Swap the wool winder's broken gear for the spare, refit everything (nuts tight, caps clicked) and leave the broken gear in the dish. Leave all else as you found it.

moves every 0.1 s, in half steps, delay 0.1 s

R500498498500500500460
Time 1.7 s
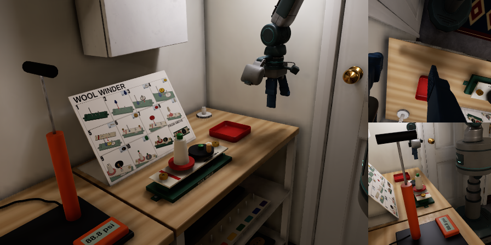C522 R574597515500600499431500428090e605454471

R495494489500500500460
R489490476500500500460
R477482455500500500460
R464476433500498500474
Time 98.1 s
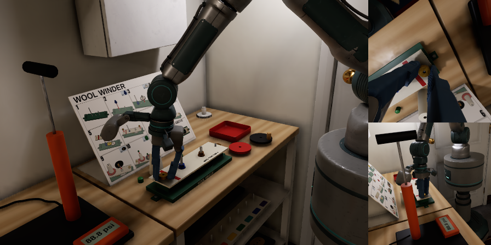C522 R475619435488599499401488489023e549485434

R507496491500382500500
R509496491500380500500
R511496493500376500500
R513498495502374500500
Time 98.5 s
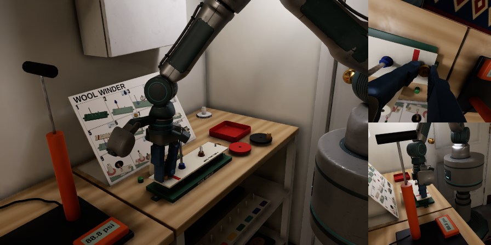C522 R476619433493599490443488419023e548486436

R512498499502374500500
R514498502502376500500
R512498503500376500500
R511498507502374500500
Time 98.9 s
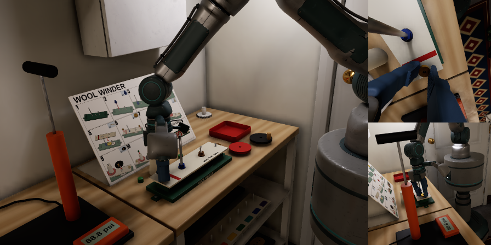C522 R479619433503599488526488404023e546488437

R511498509502374500500
R509498511502374500500
R507498513502374500500
R502498514502374500500
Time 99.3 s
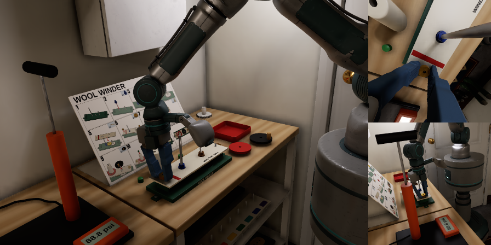C522 R481618435511599494591488460023e545490436

R500498514502376500500
R496498514502376500500
R494498513502374502500
R493498511502374502500
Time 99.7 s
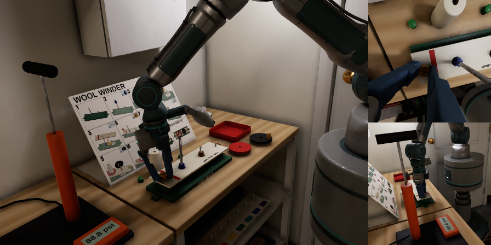C522 R481618437511599505588488546023e544490434

R491496509502376502500
R491496507502392502500
R492496503502416502500
R496496502502448502500
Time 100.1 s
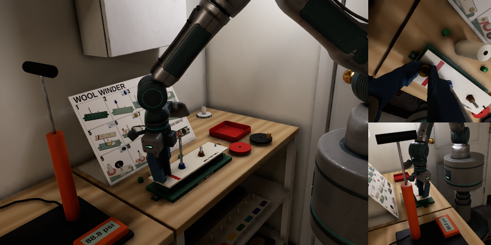C522 R479618439504599511527489596023e546489432

R498496502502478502500
hold
hold
R502498500500500500500
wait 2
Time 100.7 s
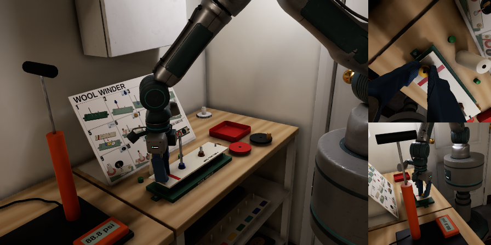C522 R478618439501599511511489599023e546488432

hold
R502498500500502500511
hold
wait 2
R504496498500502500500
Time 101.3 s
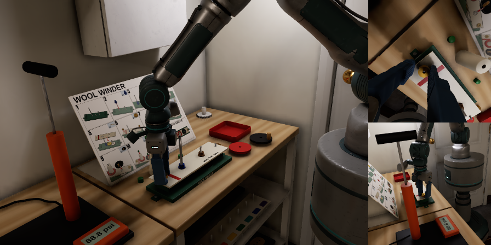C522 R478619439502599511511488599034e546488432

R506496501502522500500
R510496503502548500500
R512498501500582502500
R514498498498608502500
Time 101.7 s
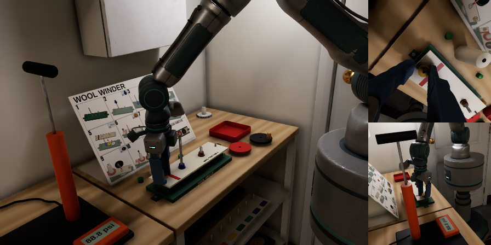C522 R479618439503599512527487595034e546488432

R515498492498620500500
R514496488498624498500
R510496483498624500500
R506496483498624500500
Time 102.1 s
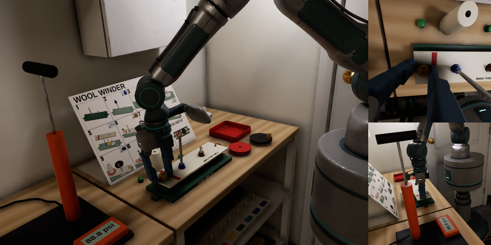C522 R481618438511599506588488546034e545490434

R504498482498624500500
R500498484498624500500
R496498485498622500500
R492496487498622500500
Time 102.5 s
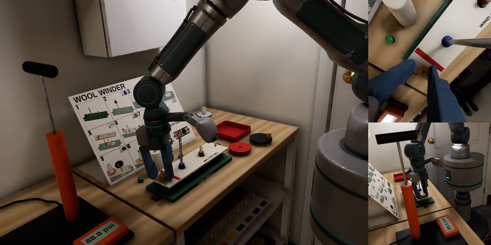C522 R481619434511599496591488461034e545490435

R489496491498624502500
R489496493498624502500
R486496496498624502500
R484498498498622502500
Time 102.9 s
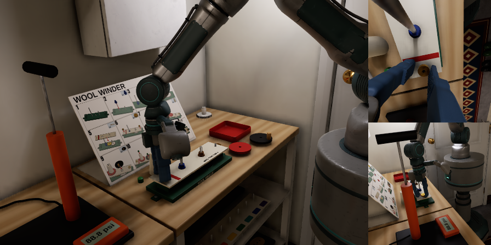C522 R479618432504599489527488405034e546488436

R486498502500622502500
R487496507500624502500
R489496509500622502500
R490496513500620502500
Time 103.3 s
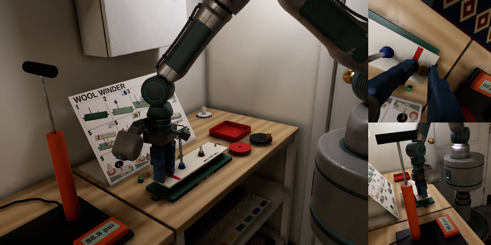C522 R475619433494599490443488418034e548487436

R494496513500618502500
R498496516500618502500
R502496516500618502500
R504498517500618500500
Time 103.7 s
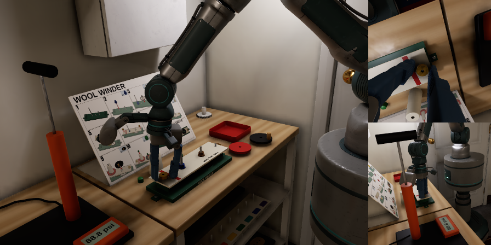C522 R474618435488599498401488489034e548486435

R508498515500618500500
R510498513500620500500
R513496510502608500500
R511496507502586500500
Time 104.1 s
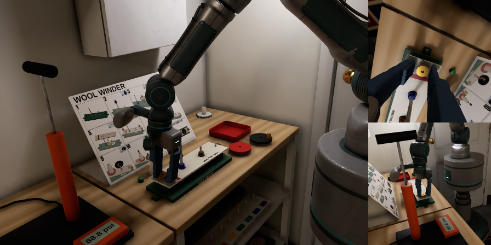C522 R475619439491599507426489566034e548486433

R510498503502554500500
R508498499500524500475
R505496495
hold
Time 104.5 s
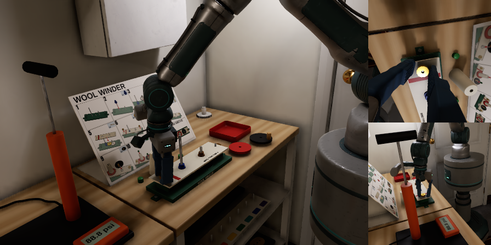C522 R476619439495599511461488591034e548487433

hold
hold
R500496500500484500500
R498496498500460500500
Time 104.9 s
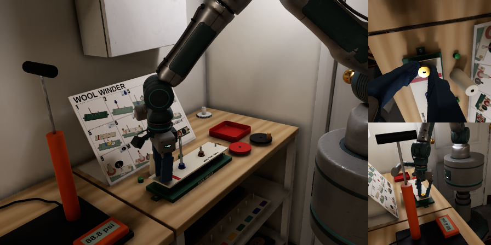C522 R476618439495599511461488591024e548487432

R497496496500428500500
R495496493500400500500
R495496491500384502500
R495496489500380502500
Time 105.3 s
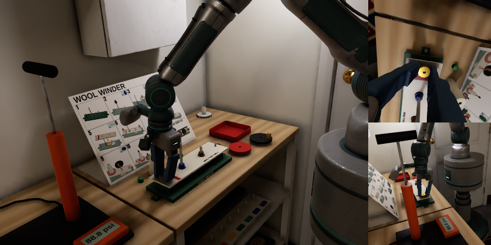C522 R475618438491599508424488564023e548486433

R499496490502380502500
R501496490502380502500
R503498490500382500500
R505498491500382500500
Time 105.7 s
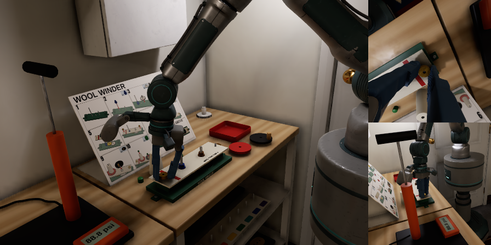C522 R475618435488599498402488485023e549485435

R507498493500380500500
R509498493500378500500
R511498495500376500500
R512498497500376500500
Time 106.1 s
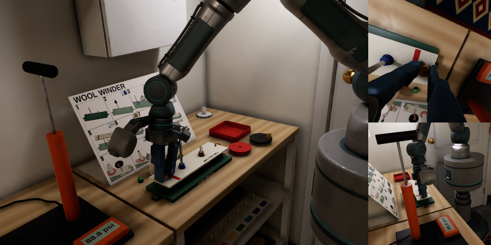C522 R476618433494599490447488416023e548487437

R512498501502376500500
R512498503502376500500
R511498505500374500500
R509498509500374500500
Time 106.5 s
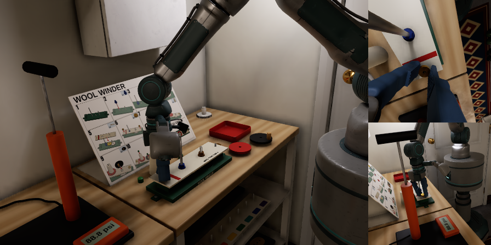C522 R479618433504599488531488406023e546489437

R509498511502374500500
R507498513502376502500
R503498512502376500500
R501498512502376500500
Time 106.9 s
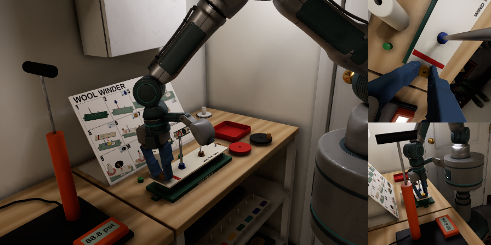C522 R481618435511599495593488465023e545490436

R498498514502376500500
R495498511502376502500
R493498511502376502500
R491498509502374502500
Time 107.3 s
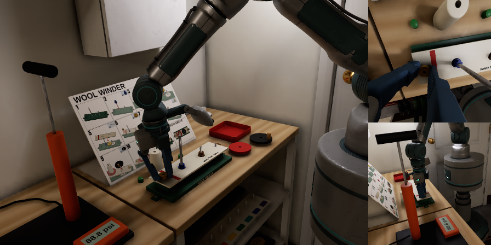C522 R480618438511599505586488549023e545490434

R491498507502384502500
R491498505502408502500
R496498503502438502500
R498498502502468502500
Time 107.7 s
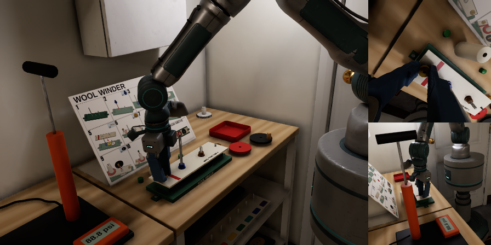C522 R478618439503599511525488596023e546489432

hold
hold
R502498500500502500511
hold
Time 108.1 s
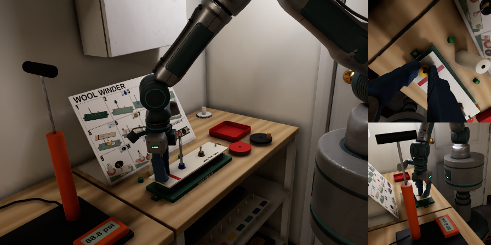C522 R478618439501599512510488599023e547488432

hold
hold
R504496500500502500500
R506496501500520500500
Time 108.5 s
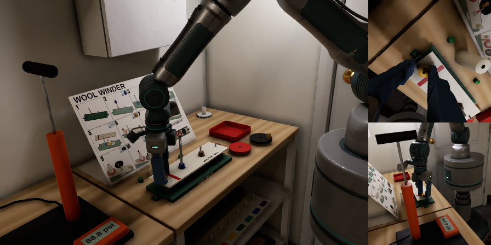C522 R478618439501599512511488599034e546488432

R510496503500546500500
R514498502500578500500
R516498498500606500500
R515498490500620500500
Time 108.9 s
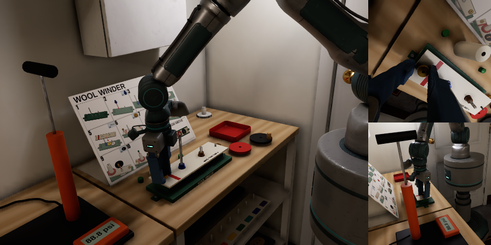C522 R479618439505599511540488591034e546489433

R514498488498624500500
R510496485498624500500
R506496485498624500500
R502498482498624500500
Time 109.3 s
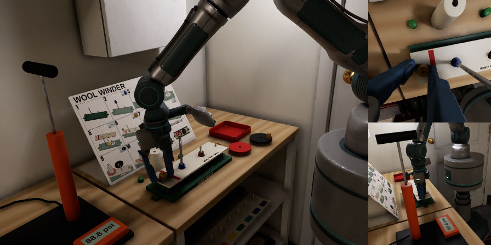C522 R481618437511599504595488528034e545490434

R500498482498624500500
R496498483498624500500
R493496487498622500500
R489496491498622502500
